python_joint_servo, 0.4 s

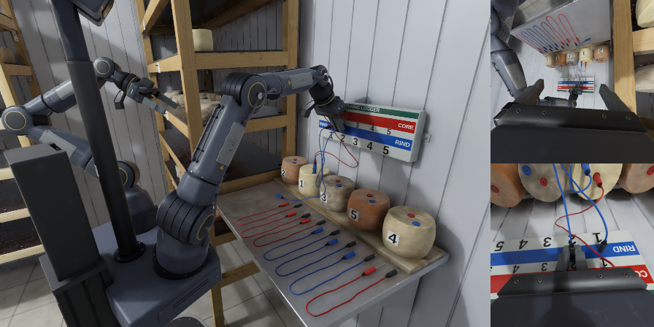R joints -17 36 -26 52 -16 60 20, 679 -308 1182, 53 -21 -82, 37 93 0, 10. L joints -31 -39 8 114 4 64 -17, 229 104 1292, 52 -63 -57, 77 64 0, 110. Torso joints 519. Base. Camera -213 -682 1404, 67 65 -36, 68 -73 -5
right.servo_j([-0.304, 0.628, -0.451, 0.911, -0.287, 1.049, 0.351])
right.gripper.move(0.010)
left.servo_j([-0.541, -0.678, 0.147, 1.981, 0.070, 1.119, -0.300])
left.gripper.move(0.110)
torso.move(0.519)
base.move(0.000, 0.000, 0.000)

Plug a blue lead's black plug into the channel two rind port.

right.servo_j([-0.255, 0.689, -0.433, 0.803, -0.261, 1.072, 0.321])
right.gripper.move(0.000)
left.servo_j([-0.541, -0.674, 0.146, 1.981, 0.070, 1.117, -0.301])
